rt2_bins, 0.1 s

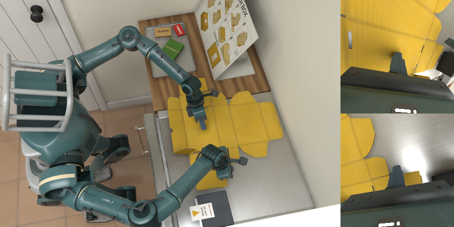R 631 -229 35, 41 -2 -91, -10 -99 -2, 0. L 572 -26 16, 17 -47 -87, -6 -88 46, 0. Base. Camera 373 -557 1262, 5 44 -89, 98 -18 -3

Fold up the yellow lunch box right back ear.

0 130 131 123 128 128 130 255 128 128 128 128 128 128 254 128 128 128
